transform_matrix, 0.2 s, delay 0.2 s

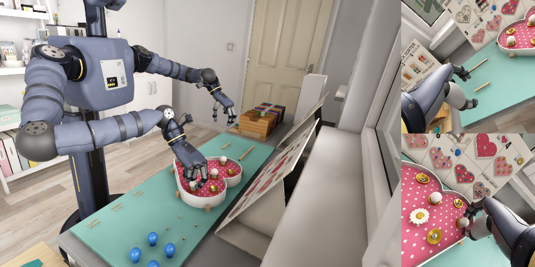R 570 -175 76, 1 -1 -100, 99 -16 1, 25, tips 15 25 125, 24 66 125, 6 66 125, -10 43 56, -22 41 51. L 521 245 142, 0 0 -100, -99 16 0, 56, tips 15 -11 124, 24 -82 126, 6 -82 125, -10 -40 66, -22 -39 59. Base. Camera 804 -716 489, -35 85 -39, 92 40 6
right matrix: 0.160 0.987 0.005 0.570 0.987 -0.160 -0.009 -0.175 -0.008 0.006 -1.000 0.076; gripper: 0.025; thumb: 0.015 0.025 0.125; index: 0.024 0.066 0.125; middle: 0.006 0.066 0.125; ring: -0.010 0.043 0.056; little: -0.022 0.041 0.051
left matrix: -0.163 -0.987 -0.001 0.521 -0.987 0.163 0.004 0.245 -0.004 0.002 -1.000 0.142; gripper: 0.056; thumb: 0.015 -0.011 0.124; index: 0.024 -0.082 0.126; middle: 0.006 -0.082 0.125; ring: -0.010 -0.040 0.066; little: -0.022 -0.039 0.059
base: 0.000 0.000 0.000

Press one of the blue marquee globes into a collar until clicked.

right matrix: 0.160 0.987 0.007 0.576 0.987 -0.160 -0.008 -0.207 -0.007 0.008 -1.000 0.100; gripper: 0.049; thumb: 0.015 0.015 0.125; index: 0.024 0.079 0.125; middle: 0.006 0.079 0.125; ring: -0.010 0.042 0.063; little: -0.021 0.040 0.057
left ring: -0.010 -0.041 0.066; little: -0.021 -0.039 0.059
